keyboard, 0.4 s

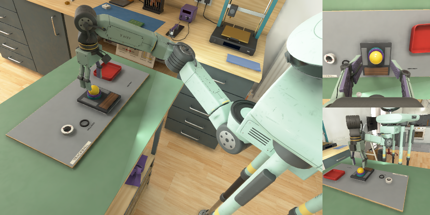R -200 543 662, 0 100 0, 40 0 92, 74. Base. Camera 659, 10 70 70, 99 -15 0

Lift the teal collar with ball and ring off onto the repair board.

> f46 s1
